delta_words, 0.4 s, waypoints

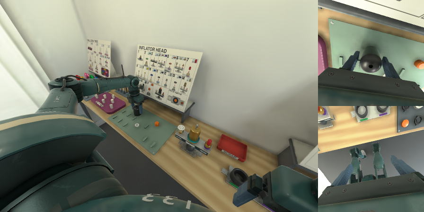R 209 280 22, 0 100 0, 79 0 -61, 110. L -151 458 570, 1 100 0, 79 -1 -62, 66. Base. Camera 496, 0 60 80, 100 0 0

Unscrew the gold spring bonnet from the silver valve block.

L right 1 up 44 near 1 cw 1 B500500500
